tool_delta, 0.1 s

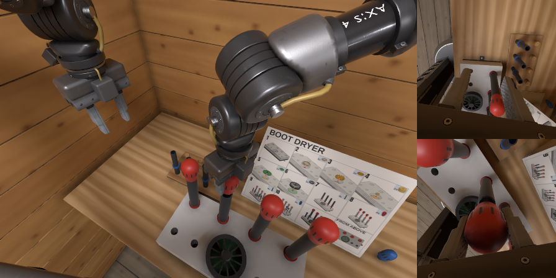R 49 390 224, 1 100 -2, 78 0 63, 46. L -214 272 313, 0 100 0, 60 0 80, 44. Base. Camera 696, 0 73 69, 100 0 0

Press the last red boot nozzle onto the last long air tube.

R500501513500500500490 L500500500 B500500500
